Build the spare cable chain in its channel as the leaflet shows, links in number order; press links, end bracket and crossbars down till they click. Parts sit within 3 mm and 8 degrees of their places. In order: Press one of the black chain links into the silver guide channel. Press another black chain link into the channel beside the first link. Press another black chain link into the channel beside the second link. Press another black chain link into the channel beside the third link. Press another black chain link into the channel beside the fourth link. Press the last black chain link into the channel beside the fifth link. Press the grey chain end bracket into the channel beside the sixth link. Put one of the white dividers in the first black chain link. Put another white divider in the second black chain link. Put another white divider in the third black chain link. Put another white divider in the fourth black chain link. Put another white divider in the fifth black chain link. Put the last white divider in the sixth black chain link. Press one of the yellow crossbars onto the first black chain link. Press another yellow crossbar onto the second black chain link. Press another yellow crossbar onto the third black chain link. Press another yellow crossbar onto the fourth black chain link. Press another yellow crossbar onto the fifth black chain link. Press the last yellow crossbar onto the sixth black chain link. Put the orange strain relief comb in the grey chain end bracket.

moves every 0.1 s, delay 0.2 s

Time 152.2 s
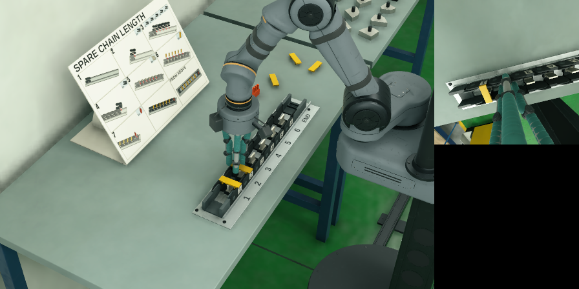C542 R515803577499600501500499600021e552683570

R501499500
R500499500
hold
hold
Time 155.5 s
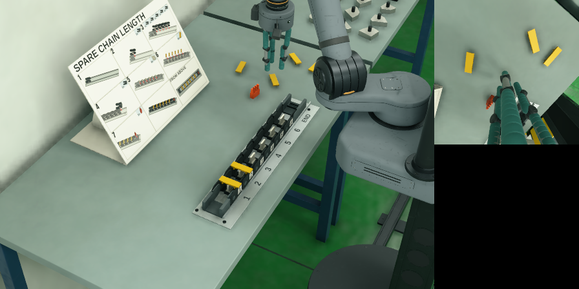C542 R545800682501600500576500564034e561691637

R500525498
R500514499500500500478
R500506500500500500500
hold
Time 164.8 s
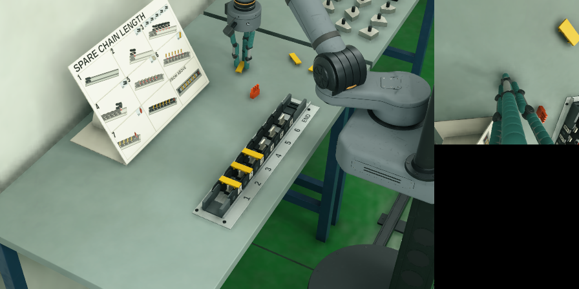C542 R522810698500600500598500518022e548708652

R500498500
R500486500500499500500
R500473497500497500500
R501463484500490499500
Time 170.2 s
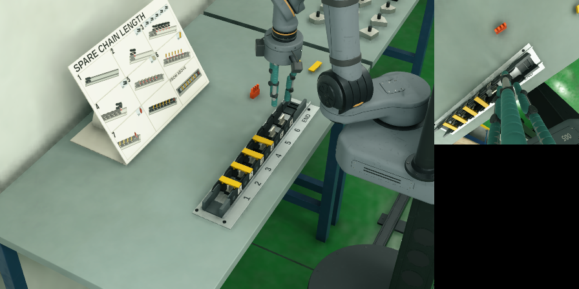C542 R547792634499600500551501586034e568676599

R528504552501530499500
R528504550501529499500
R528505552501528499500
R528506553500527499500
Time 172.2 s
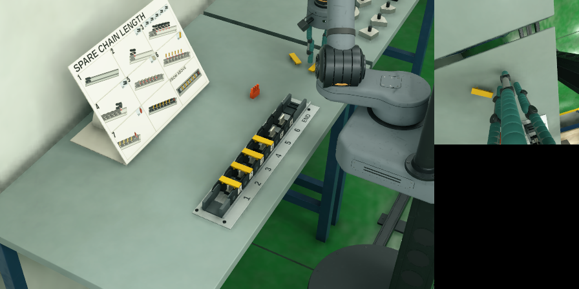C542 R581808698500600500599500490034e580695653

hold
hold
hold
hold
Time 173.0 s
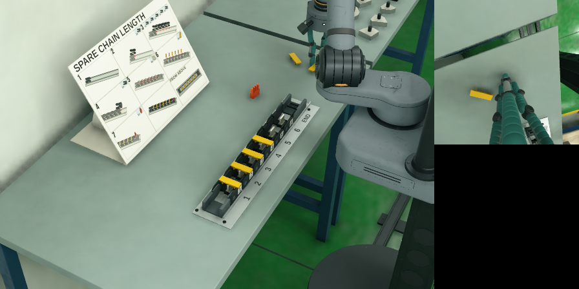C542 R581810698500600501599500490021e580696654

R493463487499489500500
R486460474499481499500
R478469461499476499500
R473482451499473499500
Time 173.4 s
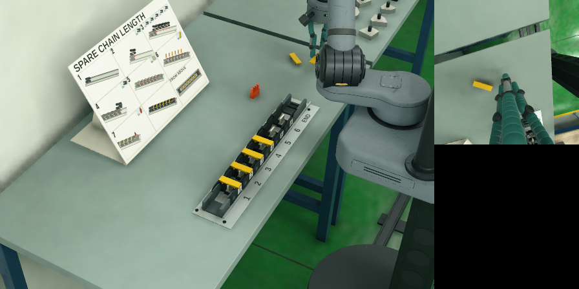C542 R580799695500600501600500498021e579690648

R471492447499470499500
R470498446498468500500
R470502446498466500500
R471505447498466500500
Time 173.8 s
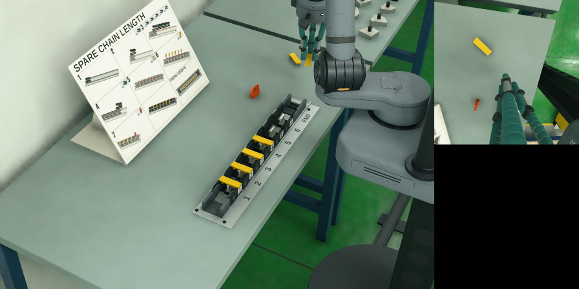C542 R569790676501600502593499537021e574680628

R471506446499466499500
R470506447499467500500e492498463
R471507447499468500500
R471508447499470500500
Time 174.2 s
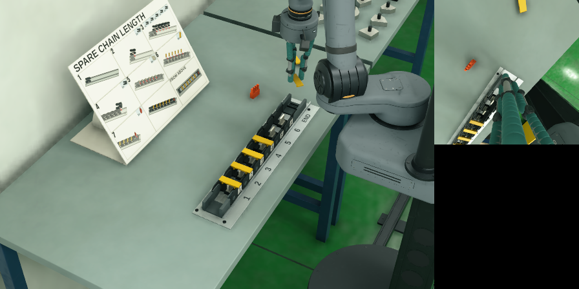C542 R556791652501600501562499579021e569677611

R471509448499472500500
R473510450499475500500
R479509461499482500500
R486508474499489501500
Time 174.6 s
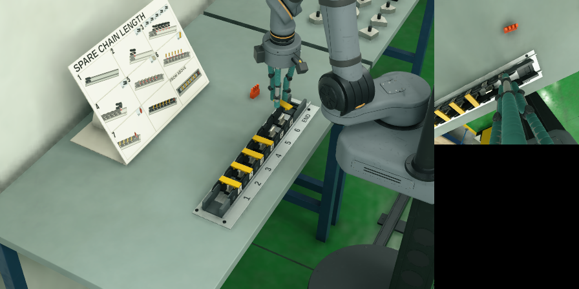C542 R544795629501600501520499598021e566677597

R492506486498495501500
R497503495
R499501499
R500500500500500500500
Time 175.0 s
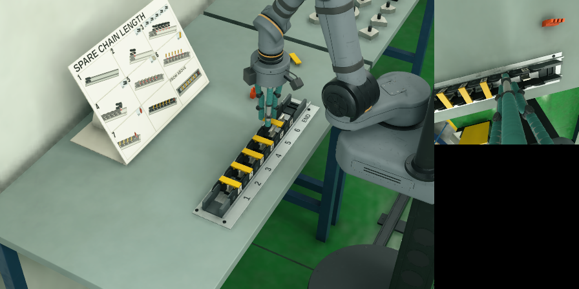C542 R537798616501600500500500600021e563678591

hold
hold
R501501500501499502500
R502503500502499503500
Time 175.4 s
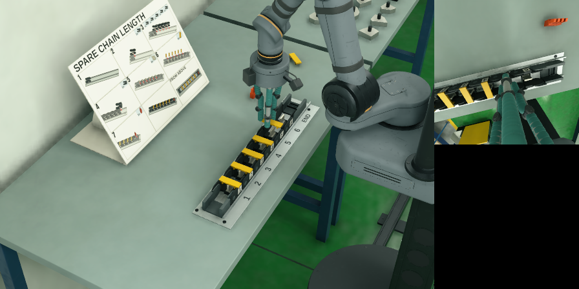C542 R537799616501600500500500600021e562678592

R502504500e502502496
R500505500e499504498
R500505499500500500500e498504500
R499506500e498505500
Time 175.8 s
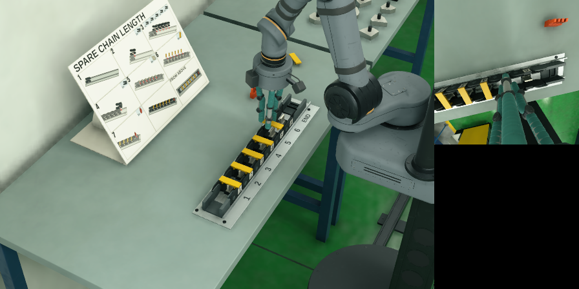C542 R537800616498600501499499600021e563678591

R500508500
R500509500
R500509500
R500511500
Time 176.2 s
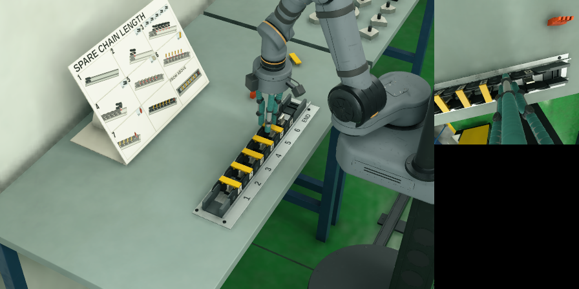C542 R537803615498600501499499600021e562680591

R500512500
hold
R500509500
R500504500500500500510
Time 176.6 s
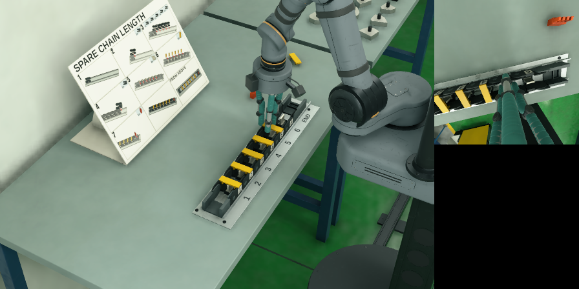C542 R537803616498600502499498600021e562680591

R500503500500500500508
hold
hold
hold
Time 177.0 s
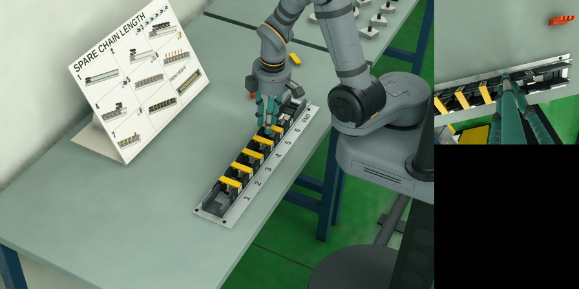C542 R537804615498600501499499600028e561681592

hold
hold
R500487500
R501475504500501500505
R506474523500504500500
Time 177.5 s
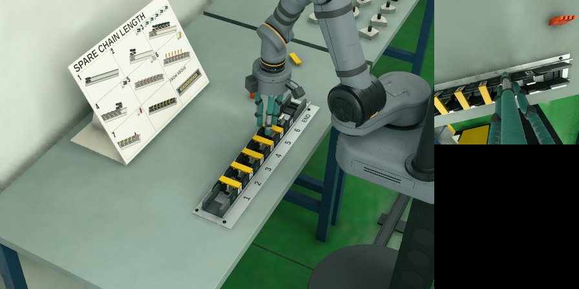C542 R537804615498600501499499600029e561681592

R512479543499507500500
R515488555499510500500
R516496558499512499500
R516500558500513499500
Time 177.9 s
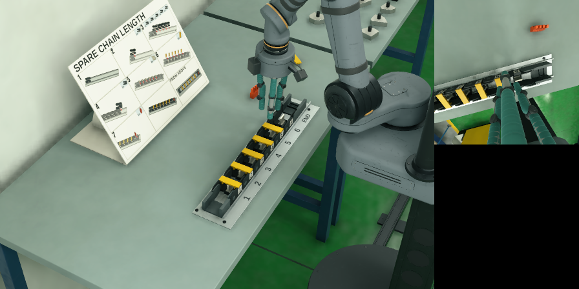C542 R540793625498600501504499600034e567677592

R516502559500514499500
R516503559500514500500
R516503559500514500500
R516504558501514499500e501516542
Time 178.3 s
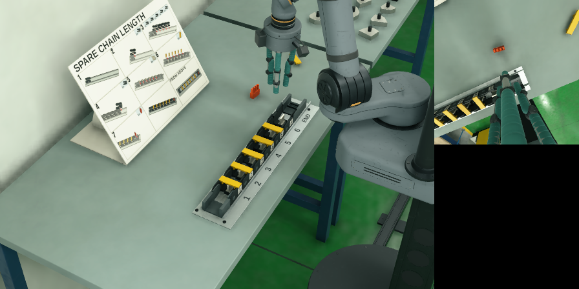C542 R546793650499600500524500597034e565680610

R516505558501514499500
R516505557501514500500
R516505558501513500500
R516507557501511500500
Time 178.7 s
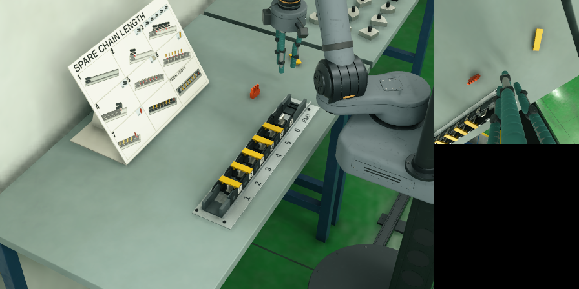C542 R553794676500600499544500590034e566686630

R514508554501510500500
R511509542501508500500
R507509528501505501500
R503506515
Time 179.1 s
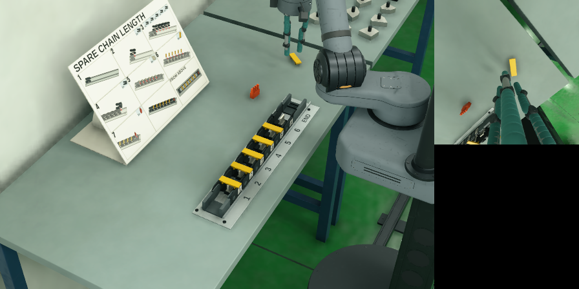C542 R560797701501600499559500580034e569695651

R501502506
hold
hold
hold
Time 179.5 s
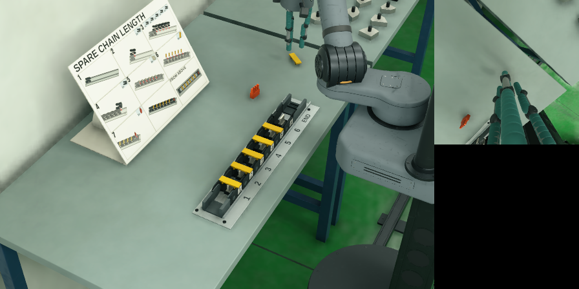C542 R562800709500600499563501578034e570699658

hold
R500514500
R500527499501501500500
R500525499
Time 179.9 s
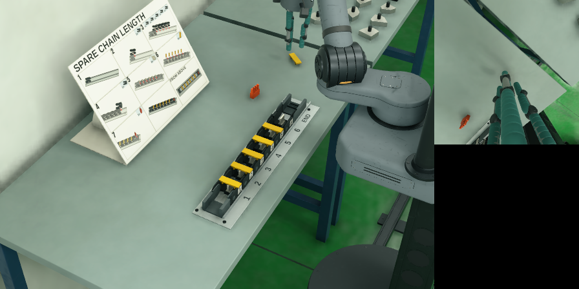C542 R562800709500600499563500578034e570699658

R500514499501500500478
R501505500
R500501500
hold
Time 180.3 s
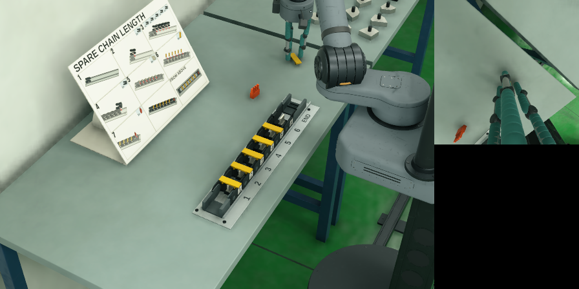C542 R562809709500600500563500577034e570703660

hold
hold
hold
hold
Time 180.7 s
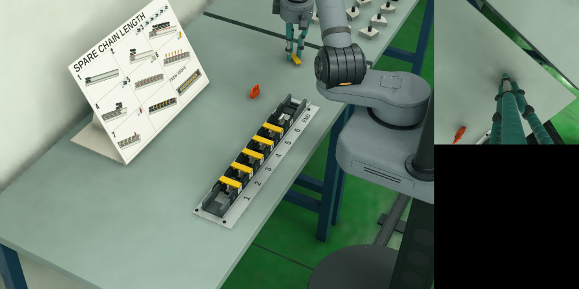C542 R562810709500600501563499577022e570703660

R500498500
R500486500
R500473497500498500500
R497462484500494500500
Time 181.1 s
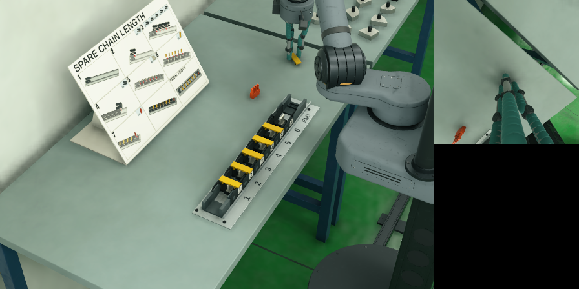C542 R562809709500600501563499577021e570703660

R493459470499491500500
R489469455499488499500
R487484444499486499500
R485495439499485499500e492484451
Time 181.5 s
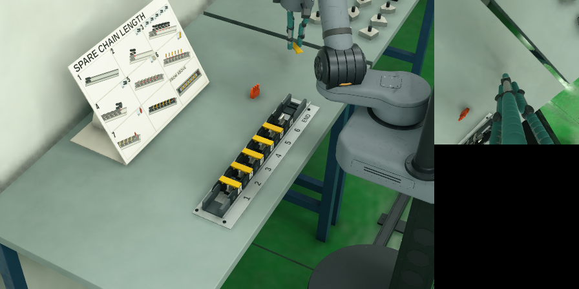C542 R561794702500600501557499582021e570693650

R485500439498485499500
R486504439498484499500
R486507439499484499500
R486508439499484499500
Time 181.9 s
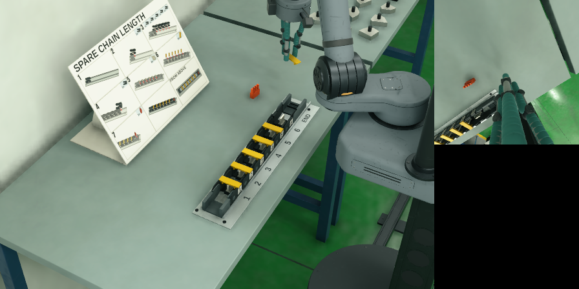C542 R555790677500600501538499593021e567684628

R486508439499485499500
R486510440499486499500
R487511443498488499500
R490510455498491500500
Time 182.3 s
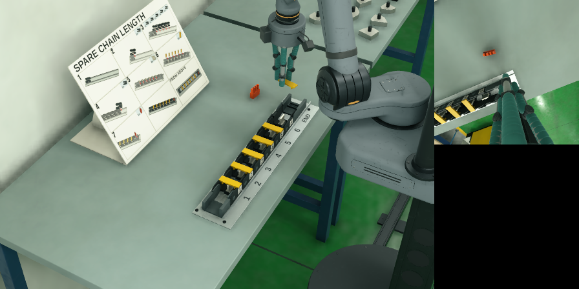C542 R549793650501600501514499599021e566680610

R493509470499494500500
R496506484
R498503494
hold
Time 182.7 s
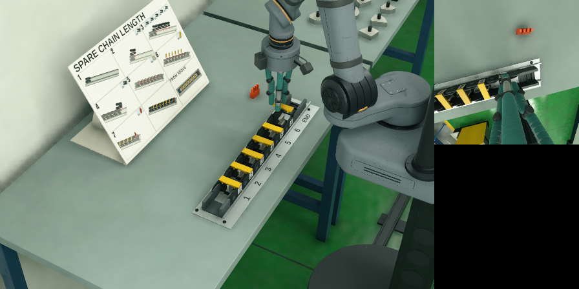C542 R545798630502600500500500600021e565679599

hold
hold
R501503500501499502500
R501506499502499504500
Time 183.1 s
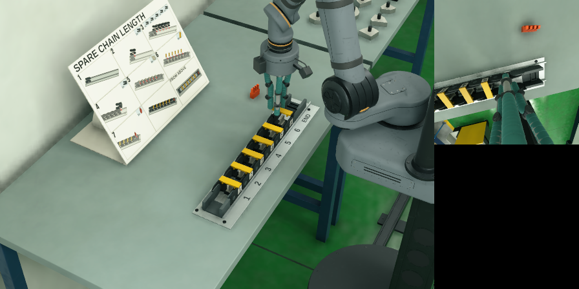C542 R544799629501600500499500600021e564679599

R501507499501499503500
R501506500
R500508501500500500500
R500510500
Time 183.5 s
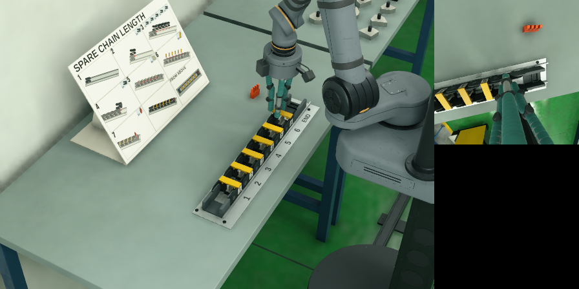C542 R544801628498600501498499600021e565679599

R500509500
R500510500
R500511500
R500510500
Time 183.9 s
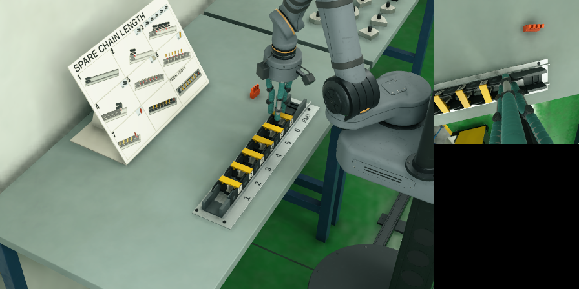C542 R544803629497600502498498600021e564680601

R500506500
R500503500500500500510
R500503500500500500508
R500502500
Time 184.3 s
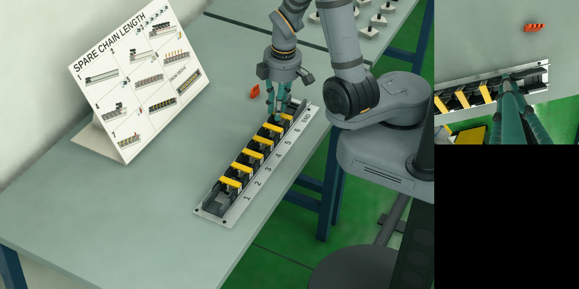C542 R544803629498600501498499600021e564680601

hold
hold
hold
R500486501500503500500
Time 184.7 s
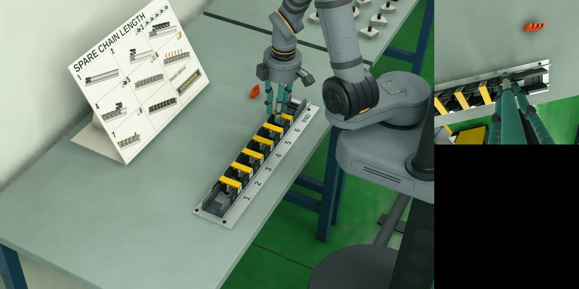C542 R544804629498600501498499600029e564680601

R498474504500509500497
R492473517499523500500
R486479532499536500500
R482491539498543500500
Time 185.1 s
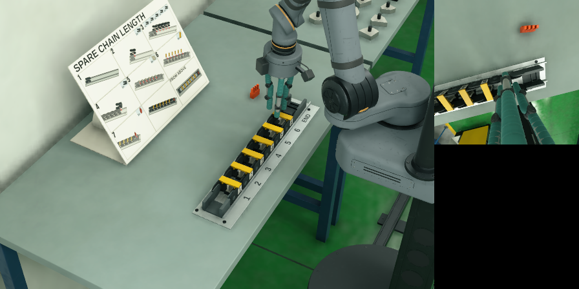C542 R544798629498600502504498600028e566678597

R482502539498544500500e484515531
R482508539499544499500
R483510539500542499500
R485508535500533500500
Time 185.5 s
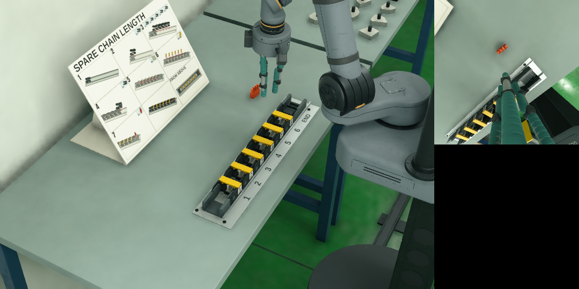C542 R537793644499600500560500580026e562681606

R488506527500522501500
R493503515501513501500
R497501506501505501500
R499500502
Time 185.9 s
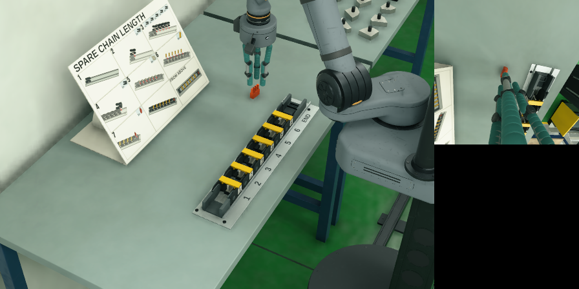C542 R531797659501600499591499541026e555688619

hold
R500500500500500500500
hold
hold
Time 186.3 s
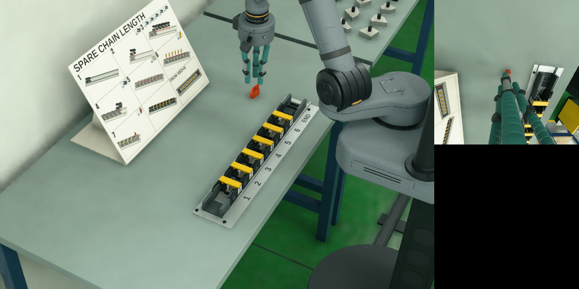C542 R530797661500600500593500537026e555688621

R500508500501501500500
R500516500
R500517500
R500512500500500501474
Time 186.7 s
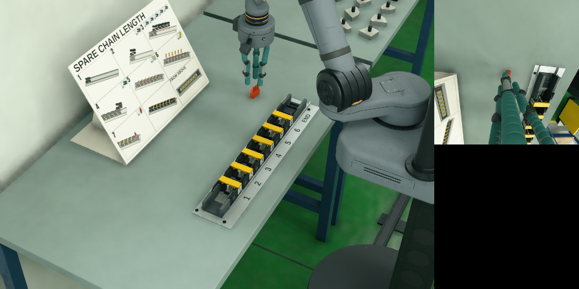C542 R530800660501600500593499536026e554689621

hold
R500501500
hold
hold
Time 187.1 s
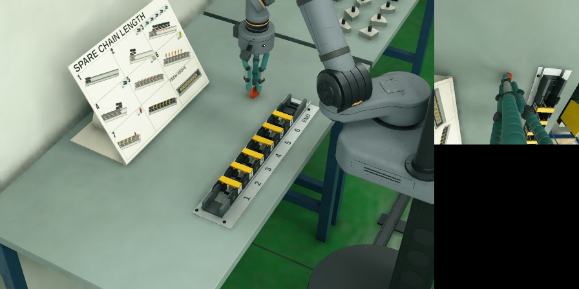C542 R530804660500600500593500536015e553691623

hold
hold
hold
R500498500
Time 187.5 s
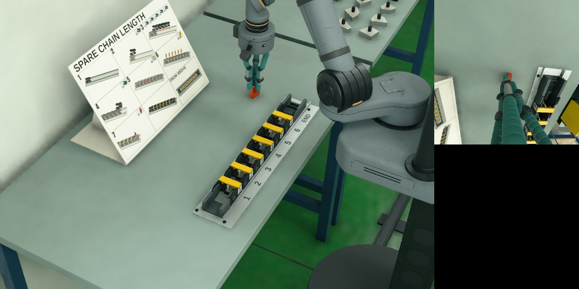C542 R530804660500600500593500536011e553691623

R500488500500501500500
R501476499500505500500
R506465497500519500500
R512461494500532499500
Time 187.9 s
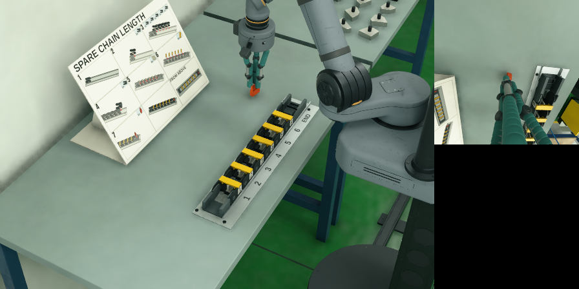C542 R530800660500600500594500534011e554690622

R520469489499539499500
R527481485499541500500
R532495483499541500500
R534504482499541499500
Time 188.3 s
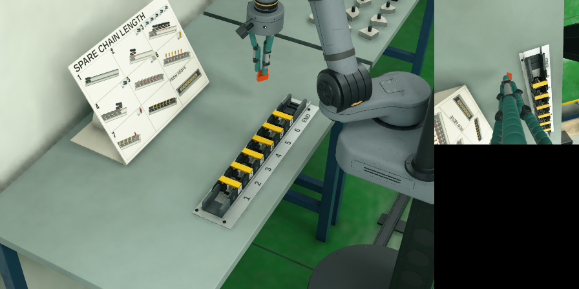C542 R536786657500600501599501486011e560683613

R534511482499541498500
R533514483500538499500
R527514486500529499500
R520511489500520499500
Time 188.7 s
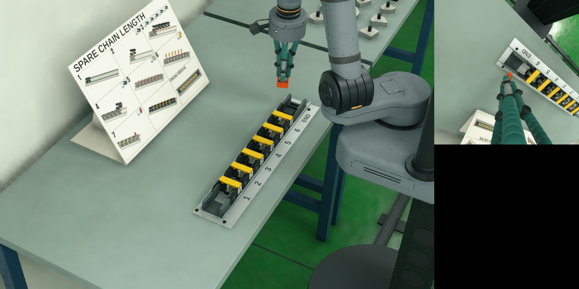C542 R551788649500600500572500431011e568679606

R511508494500511499500
R505504497500505499500
hold
hold
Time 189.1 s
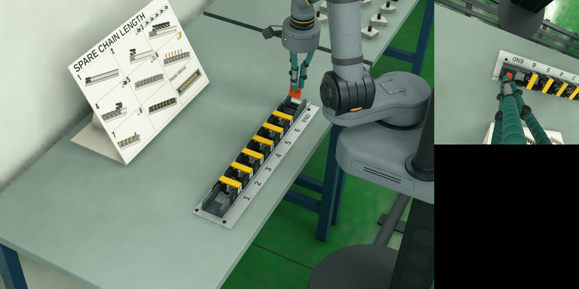C542 R559792646500600500551500414011e571679604

hold
R500507500
R500514500499499500500e499508507
R500516500e499508507
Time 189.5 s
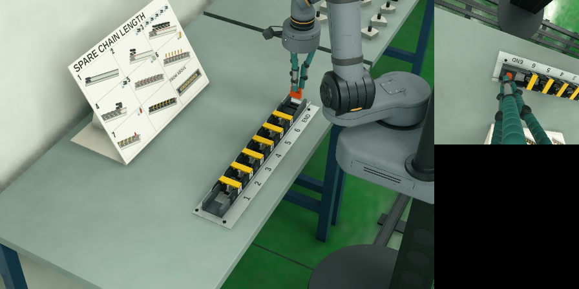C542 R559793645501600500551500414011e571679604

R501514500e498505508
R501511500
R500508500
R500506500
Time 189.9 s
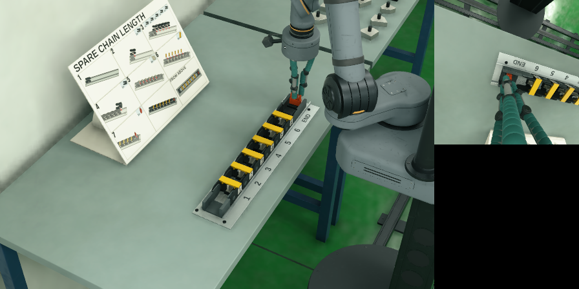C542 R559800645501600499551499414011e570682608

R500506500
R500507500
R500508499
R500503500
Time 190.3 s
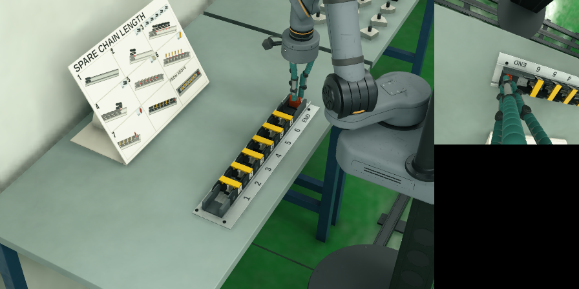C542 R559801645501600499551499414011e570682609

R500502500500500500500
hold
hold
R500502500500500500510
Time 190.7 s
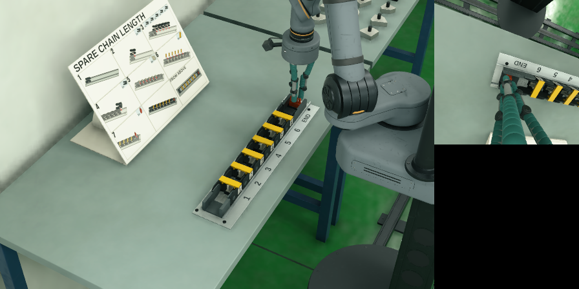C542 R559802645500600500551499414011e570683610

R500502500500500500506
hold
hold
R500493500
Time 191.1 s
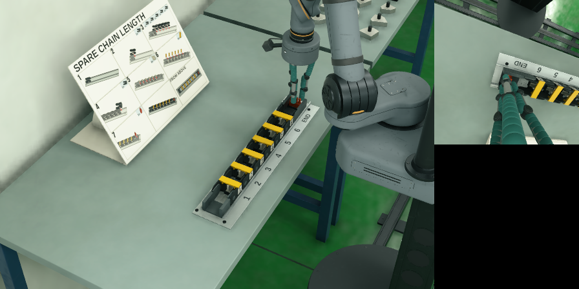C542 R559802645500600499551499414017e570683610

R500482500
R500469500500500500540
R500458500500500500540
R500451500500500500540
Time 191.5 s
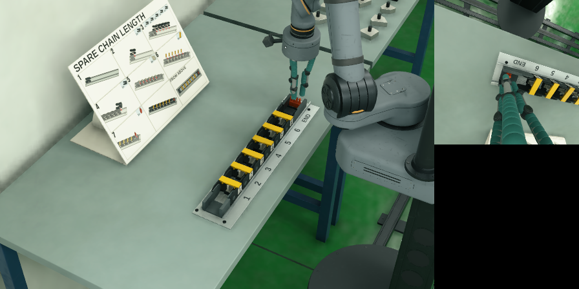C542 R559797645500600500551500414017e571681607

R500449500499500500540
R500454500499500499540
R500465500499500499540
R500479500499500500540
